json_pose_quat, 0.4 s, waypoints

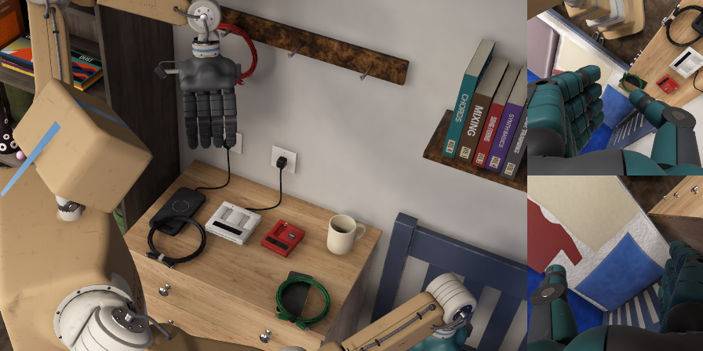R 663 -241 258, 0 0 -100, 0 100 0, 156, tips 0 -96 181, 43 93 184, 14 93 184, -14 93 184, -43 93 184. L 347 312 560, -4 -33 -94, 21 92 -33, 43, tips 0 37 180, 43 -32 183, 14 -32 183, -14 -32 183, -43 -32 183. Camera 44 -884 1542, 25 70 -67, 95 -31 4
{"right": {"position": [0.663, -0.241, 0.258], "rotation": [0.001, 0.000, -1.000, 0.001], "gripper": 0.156, "thumb": [0.000, -0.096, 0.181], "index": [0.043, 0.093, 0.184], "middle": [0.014, 0.093, 0.184], "ring": [-0.014, 0.093, 0.184], "little": [-0.043, 0.093, 0.184]}, "left": {"position": [0.347, 0.312, 0.560], "rotation": [0.000, 0.106, 0.980, -0.169], "gripper": 0.043, "thumb": [0.000, 0.037, 0.180], "index": [0.043, -0.032, 0.183], "middle": [0.014, -0.032, 0.183], "ring": [-0.014, -0.032, 0.183], "little": [-0.043, -0.032, 0.183]}}

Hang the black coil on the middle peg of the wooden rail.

{"left": {"position": [0.366, 0.248, 0.495], "rotation": [-0.042, -0.138, 0.913, -0.383], "gripper": 0.042, "thumb": [0.000, 0.036, 0.181]}}
